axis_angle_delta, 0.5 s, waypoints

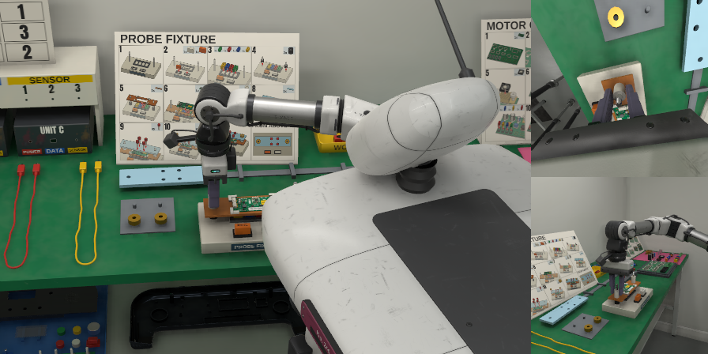R 725 100 81, 0 0 -100, 97 -26 0, 23. Camera -642 568 1205, 74 -32 -60, -37 -93 3

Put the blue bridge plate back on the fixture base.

position: 0.0 0.0 0.6; gripper: 3.2
